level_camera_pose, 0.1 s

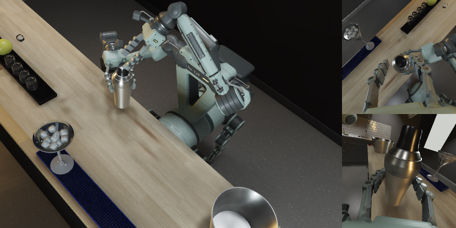R -68 862 796, 32 18 -93, -94 0 -33, 72. L -53 720 798, -60 79 -12, -18 2 98, 62. Camera 998, 11 78 61, 99 -14 0
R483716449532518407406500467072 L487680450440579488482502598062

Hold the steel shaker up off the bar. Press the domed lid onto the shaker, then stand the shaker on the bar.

R483722449532519407406501467062 L496676447440579488482502598062
